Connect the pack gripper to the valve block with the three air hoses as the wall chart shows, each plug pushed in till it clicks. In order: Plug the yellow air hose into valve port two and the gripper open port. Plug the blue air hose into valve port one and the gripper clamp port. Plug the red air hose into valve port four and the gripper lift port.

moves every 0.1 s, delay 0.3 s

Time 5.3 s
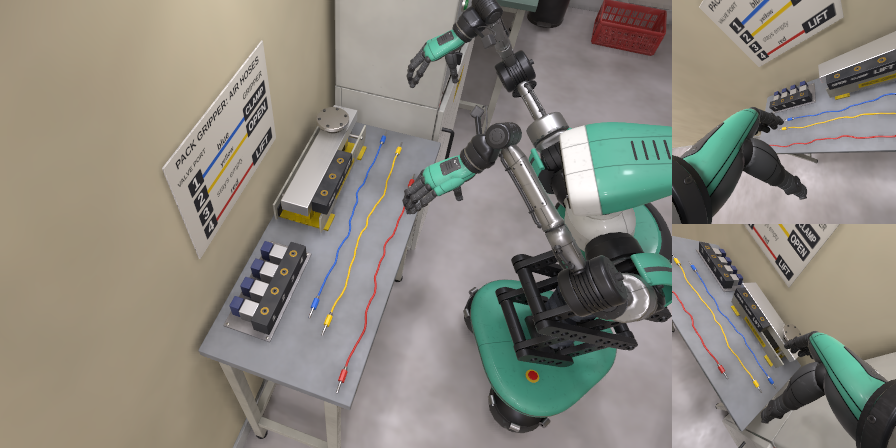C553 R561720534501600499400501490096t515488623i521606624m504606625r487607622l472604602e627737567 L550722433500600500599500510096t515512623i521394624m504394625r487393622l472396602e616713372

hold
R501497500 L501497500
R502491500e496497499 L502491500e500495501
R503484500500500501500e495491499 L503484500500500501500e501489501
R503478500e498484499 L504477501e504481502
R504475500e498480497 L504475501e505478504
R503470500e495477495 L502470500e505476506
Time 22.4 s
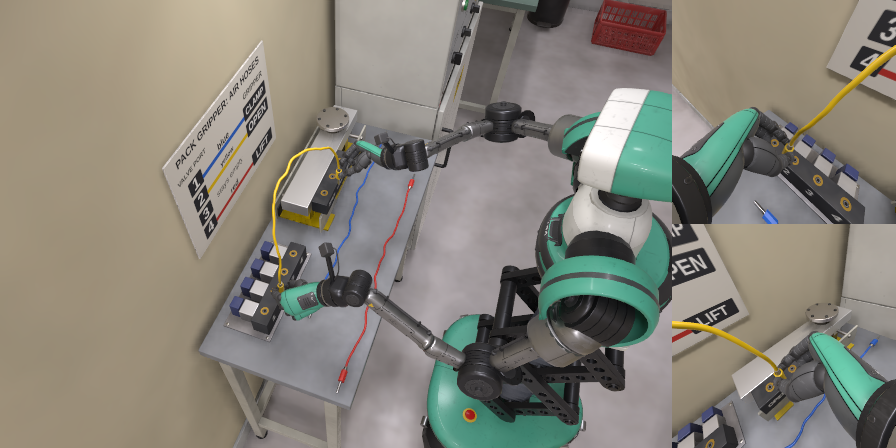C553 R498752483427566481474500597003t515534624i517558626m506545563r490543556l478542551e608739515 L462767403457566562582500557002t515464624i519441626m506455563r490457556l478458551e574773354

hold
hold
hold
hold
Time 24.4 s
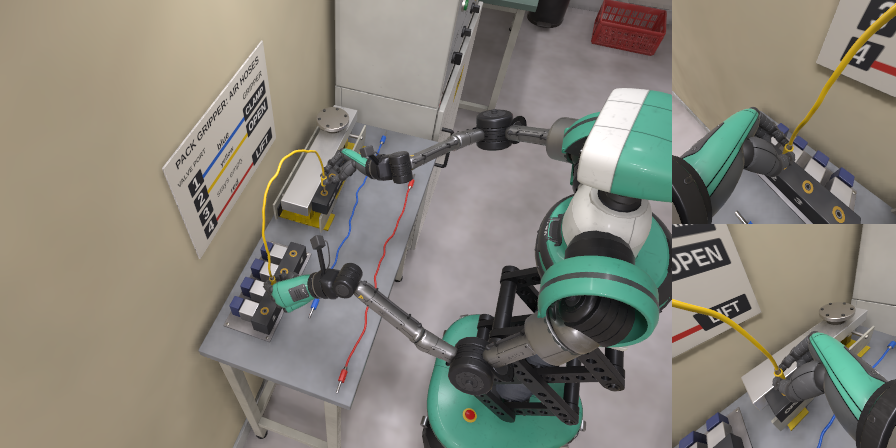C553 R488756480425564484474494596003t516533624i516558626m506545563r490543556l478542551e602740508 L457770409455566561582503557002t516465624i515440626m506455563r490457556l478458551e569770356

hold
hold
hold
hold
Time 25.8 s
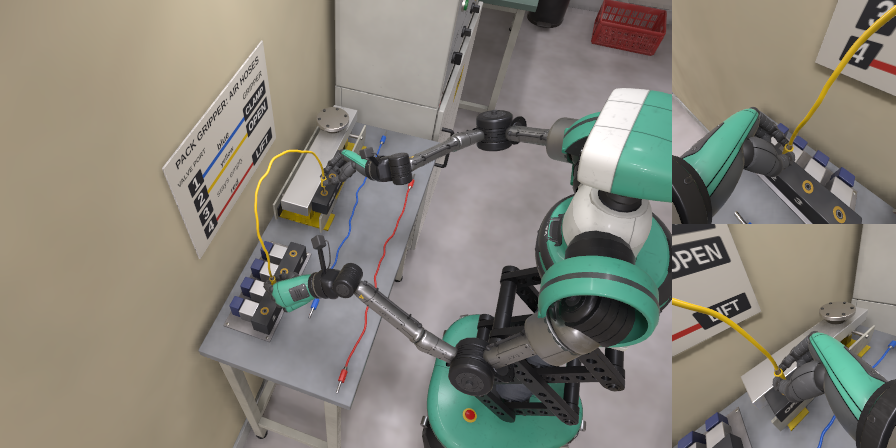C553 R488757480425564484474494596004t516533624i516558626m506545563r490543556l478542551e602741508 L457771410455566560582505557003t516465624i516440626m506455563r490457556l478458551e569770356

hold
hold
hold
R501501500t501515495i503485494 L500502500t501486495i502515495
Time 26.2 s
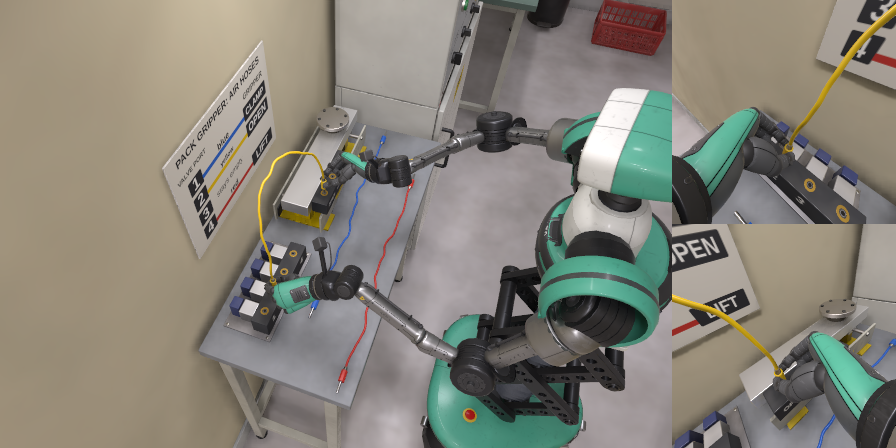C553 R488759480425564484474494596003t516533624i516558626m506545563r490543556l478542551e602742508 L457773410454566560582505557002t516465624i515440626m506455563r490457556l478458551e570771355

R500503500t501519493i504480492 L500504500t502481493i504519493
R500507500t501520493e500499501 L500506500i504520492
R500508500i502480492 L500508500t502481493
R500511502t501523491i501475489 L500510499
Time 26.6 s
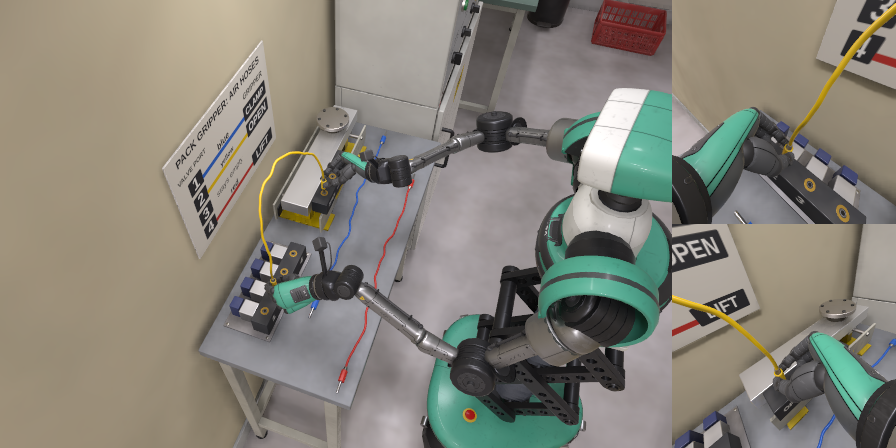C553 R488759480425564484474494596003t516533624i516558626m506545563r490543556l478542551e602742508 L457773410454566560582505557002t515465624i515440626m506455563r490457556l478458551e570771355

R499513502t501527489i501471486 L499512500t502477491i502524490
R498515501t502530486i504468483 L498514500t502473488i502528487
R498513500t503534483i507465480 L499515501t502470485i505531484
Rt503537480i508462477 L500511500t503466483i507534482
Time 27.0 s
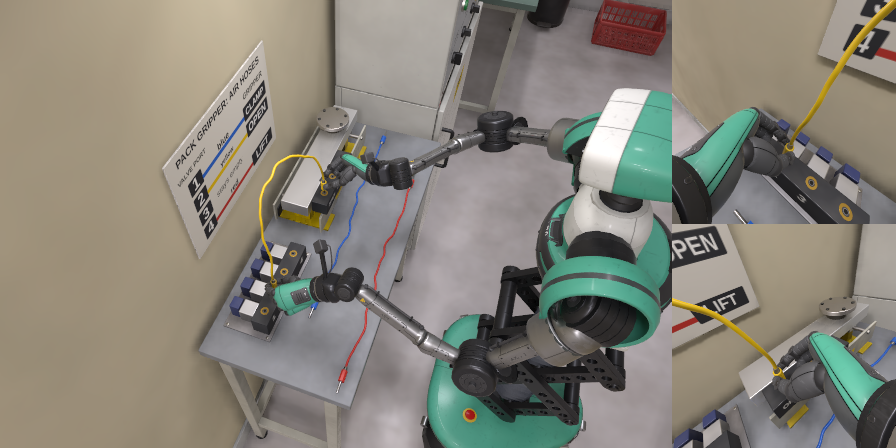C553 R489761480424563484474494596002t517534624i518558626m506545563r490543556l478542551e603742508 L457775409454565560582505557002t516464624i518441626m506455563r490457556l478458551e571772355

Rt503538479i508460475 Lt503463480i507538478
Lt504462479i508540476
Rt502538480
Lt503463479
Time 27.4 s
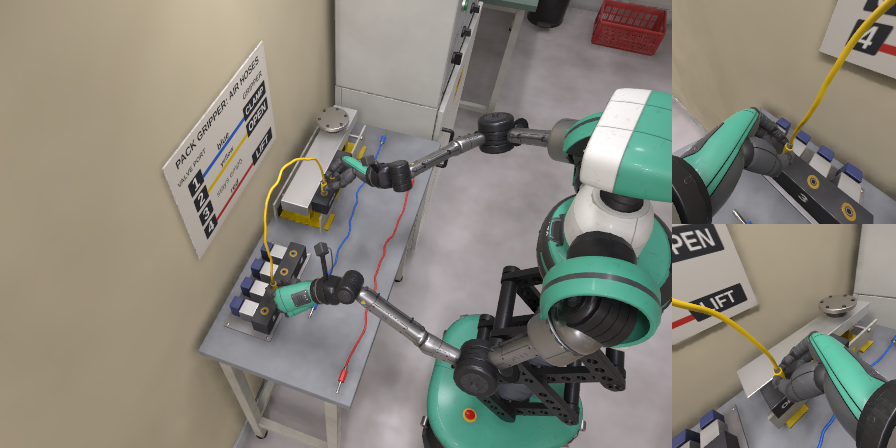C553 R489762480423562484474493596002t518535624i516557626m506545563r490543556l478542551e603743508 L457777409453565560582506557001t517463624i516440626m506455563r490457556l478458551e572772356

hold
hold
hold
hold
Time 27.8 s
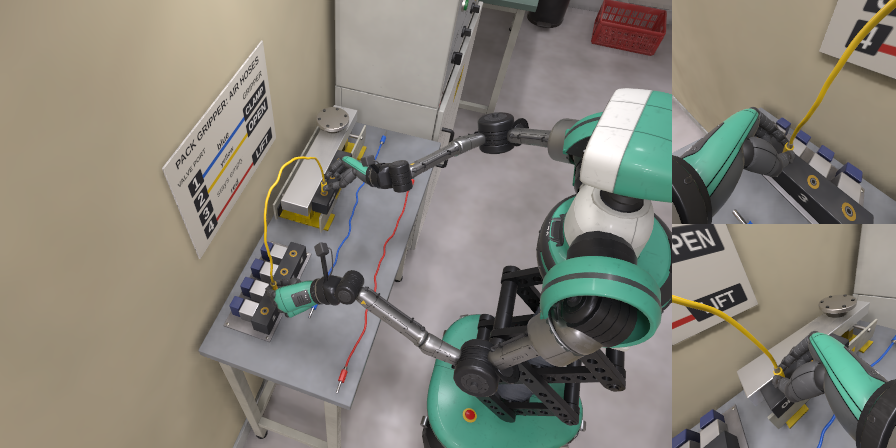C553 R489762480423562484474493596001t518535624i516558626m506545563r490543556l478542551e603743508 L457777409453565560582506557000t517463624i516440626m506455563r490457556l478458551e572772355

hold
R498511501 L498510500
R498512501 L498511501
R498514501 L498513501
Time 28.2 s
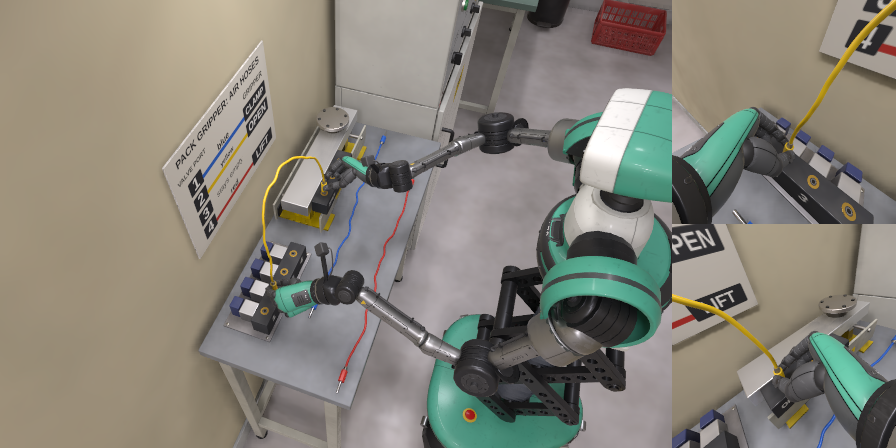C553 R489762480423562484474493596001t518535624i516558626m506545563r490543556l478542551e603743508 L457777409453565560582506557000t517463623i516440626m506455563r490457556l478458551e572772355

R498515501 L498514501
R498516501 L498515500
R498518501 L498516500
R498519501 L498518500
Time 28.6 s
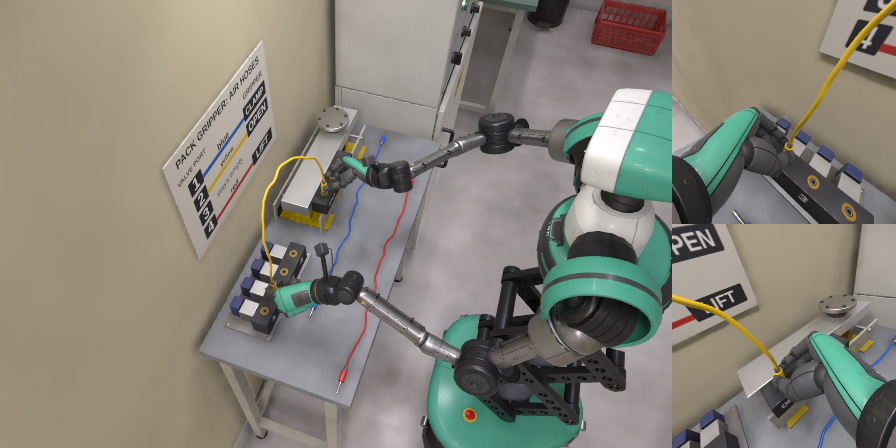C553 R489763480423562484474493596001t518535624i516558626m506545563r490543556l478542551e603743508 L457777409453565560582506557000t517463623i516440626m506455563r490457556l478458551e572772356

R497521501 L498520501
R497523501 L498522501
R496521501 L498524501
R497516501 L498519501
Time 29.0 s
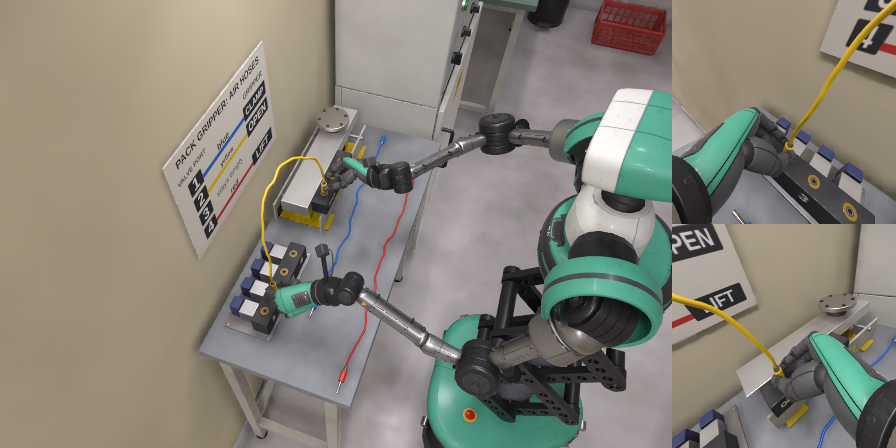C553 R489763480423562484474493596001t520535624i516558626m506545563r490543556l478542551e603743508 L457777409453564560582507557000t519463623i516440626m506455563r490457556l478458551e572772356

R497515501 L498513500
R497509501 L498508501
R497504501 L498502501
R497503501 L498501501
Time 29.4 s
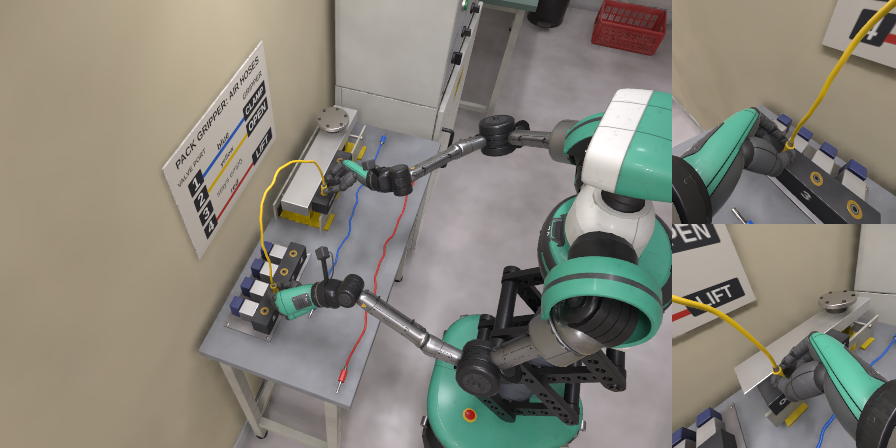C553 R489766480423562484474493596001t520535624i516558626m506545563r490543556l478542551e604744507 L457780409453564560582507557000t520462623i516440626m506455563r490457556l478458551e573773356

R498503501
Rt503538480
hold
hold
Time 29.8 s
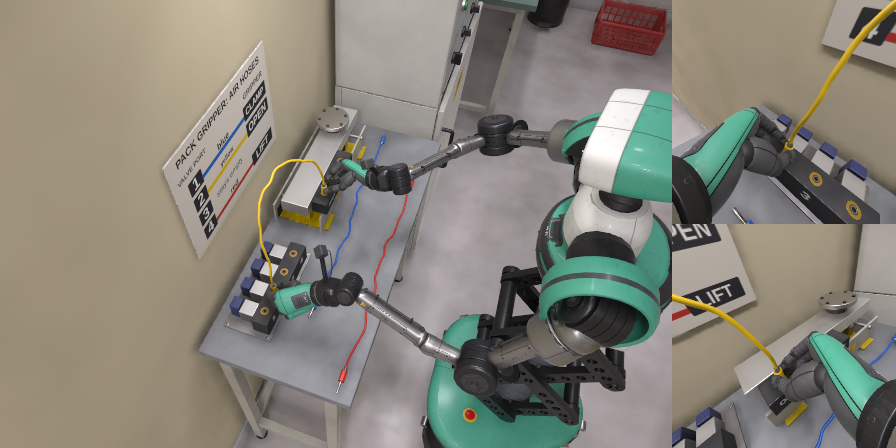C553 R489765480424563484474493596002t519535624i516558626m506545563r490543556l478542551e603744507 L457780410454566560582506557000t518463623i516440626m506455563r490457556l478458551e572773356

R498502501t501520492i504478490 L499502500t501480492i504522491
R498501501t499500500i500499500 L499501500t501500500i500501500
Rt500499500i500501500 Lt500501500i500499500
Rt500499500i500502500 Lt500501500i500498500
Rt500500499i500502499 Lt500501499
R502500501t500499500i499503500 Lt500501499i500498499
R512497503t499493500i499509500m500499504r500498504l500499503e508497509 L503499496t498508500i499493499m500502503r500501504l501502502
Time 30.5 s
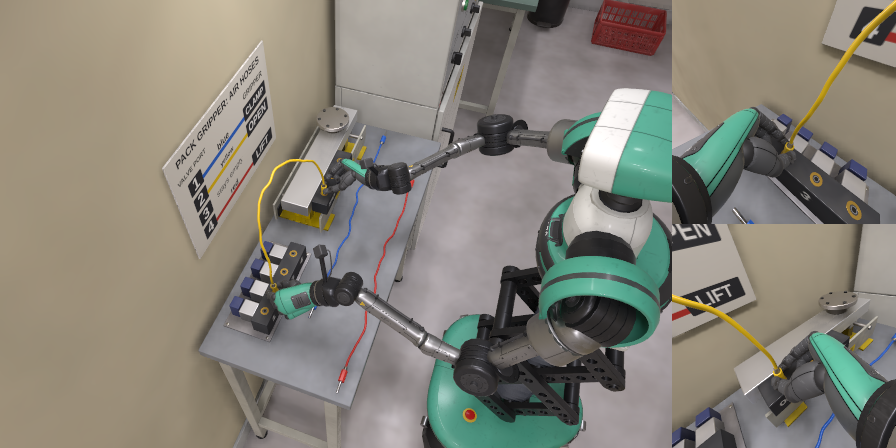C553 R488765480424563484474493596005t518532624i516559626m506545563r490543556l478542551e603744507 L457780409454566560582505557003t518465624i515439626m507455563r490457556l478458551e572772356

R525494508500500499500t497490500i499509500e517496518 L507497491t497512501m500501503l500501503
R538491519505497495500t497493500m500499508r500498507l501498506e528491529 L513494484t497509501m500501507r500503504l500502506
R546490530510494489500t498498500m500500505l500499503e536484535 L517493481498501500500t498503500m500500505r500501505l500501504
R545489541516490483500t499501500m500501504l500500503e538475536 L520492482489505498500r500501505
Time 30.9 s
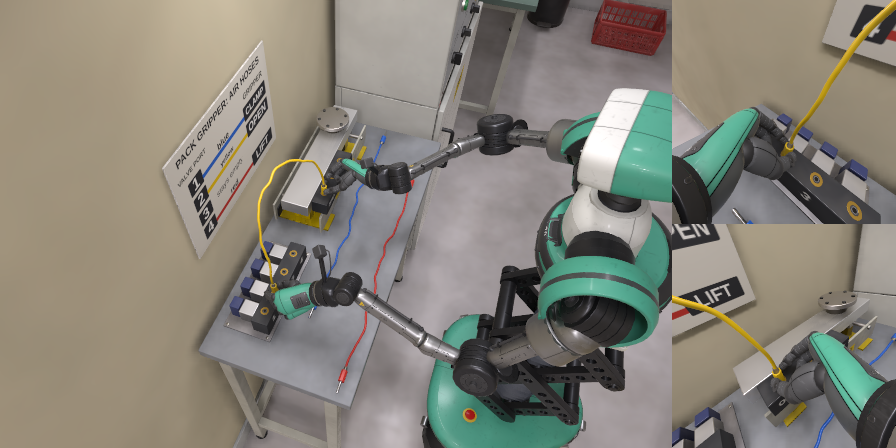C553 R490765481425564484474494596010t518529624i515563626m506545564r490543557l478542551e604744509 L457780409454566560582505557008t518468623i515435625m507455564r490457557l478459551e572772356

R539491546519488479500m500500502r500500502l500500502e535471531 L521491487479510497500t500499500m500500502r500500504l501500502
R532495546520487477500m500500502r500500502e529472524 L521491492472513496500m500500502
R525496543520487477500t500501500m500500502r500500502 L520492497470514495500m500500502l500500502
R521499540520487478500m500500502l500500501 L518493502469514495500m500500502r500500501e480484487
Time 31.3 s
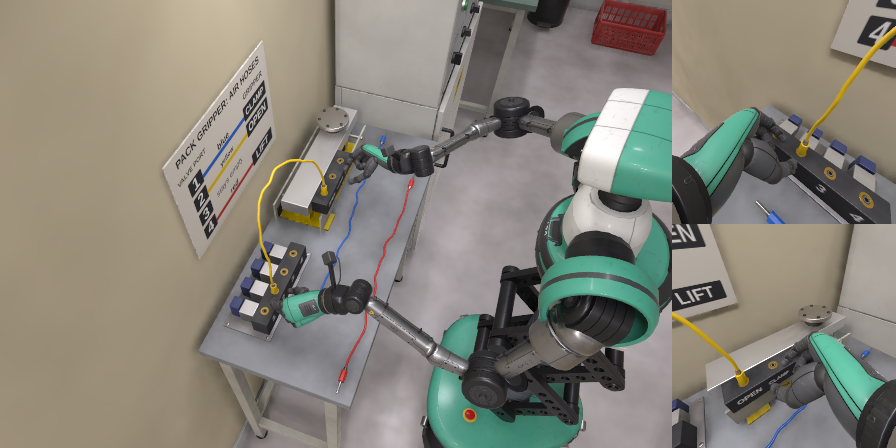C553 R507762491434574487466486593019t515523624i515570626m507544571r490540563l478540556e617738521 L463777402456569557583508555018t515476624i515430625m507456570r490460563l478460557e576774349

R518502538519488479500 L517494505469514495500m500500502
R515505536519488479500 L517495507468514495500m499500502
R513507536518488480500l501499501 L517496510469514495500
R511510535518488480500 L515499513469514495500
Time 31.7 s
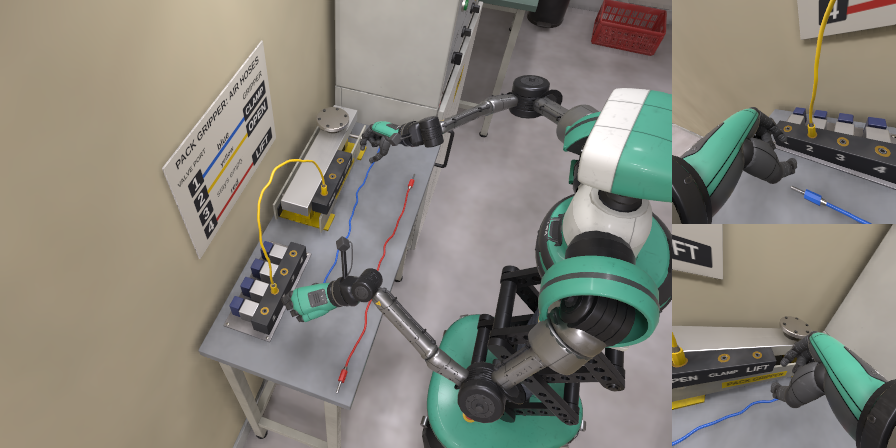C553 R519761510462592501445476580018t515524624i515570626m507544573r490540565l478540558e627728529 L472775400469590531592521533017t515476624i515430625m507457572r490460566l478461559e571769341

R510513536518489481500 L513501516469513495500
R509516536518489481500e500494501 L509505519469513495500
R508519538518489481500 L504509521470514495500
R507522540519489480500 L500514520470514495500
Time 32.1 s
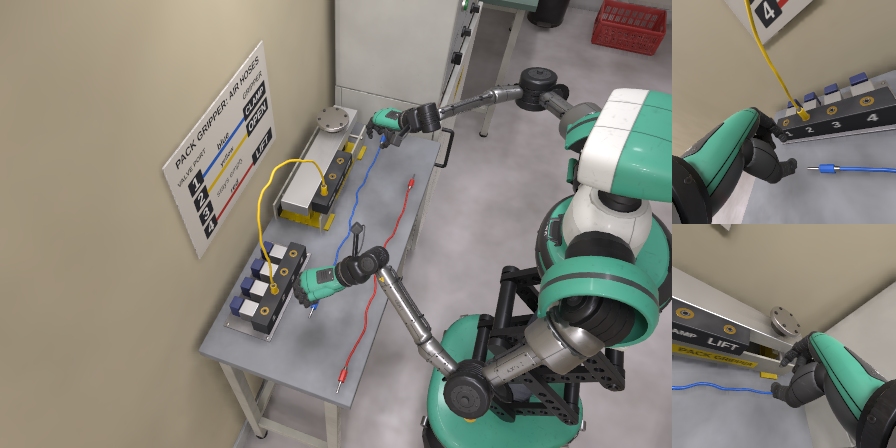C553 R526764525487597521426477563018t515524624i515570626m507543574r490540566l479539559e630724531 L479774402477597495597523505017t515475624i515430625m506457574r490460566l478461559e563764342

R507527541519488480500 L499518519470513495500
R508532543518489481500 L499522515474512496500
R508537541516490484500 L499525511479510497500
R506536528511493489500 L500522505488506498500
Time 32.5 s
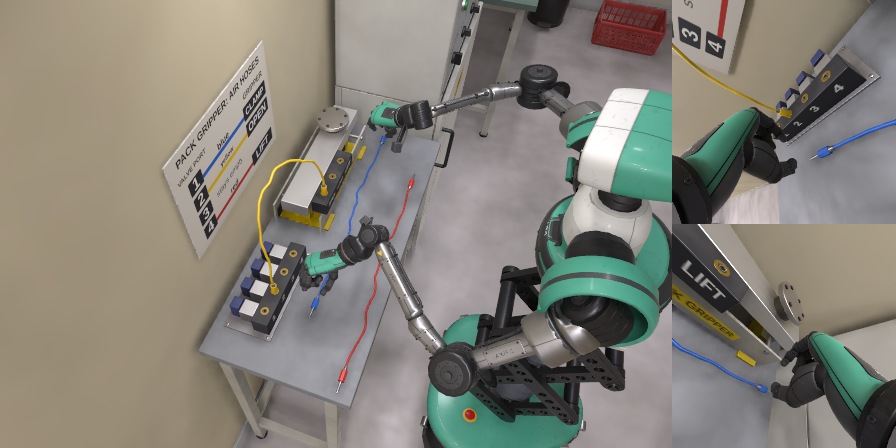C553 R530771541508589544412486545018t515524624i515570626m507543574r490540566l479539560e630723531 L481777408479588458597513479017t515475624i515430625m506457574r490460566l478461559e556758351

R503529513 L501516502
R501517503502499499500 L501508500
hold
R500500499500500500500 L500499500
